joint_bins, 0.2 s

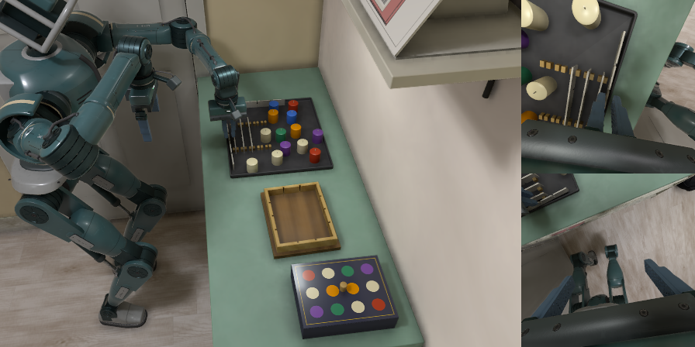R joints 126 46 -92 121 -56 97 -102, 319 -150 1093, 0 0 -100, 0 -100 0, 110. L joints 85 16 -87 81 85 -91 -16, 500 36 893, 0 1 -100, -99 -16 0, 11. Torso joints 344. Base. Camera 612 -1097 1865, -1 70 -71, 100 0 -1

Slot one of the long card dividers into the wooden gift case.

128 128 128 128 128 128 128 255 128 128 128 128 128 128 128 23 128 128 128 128
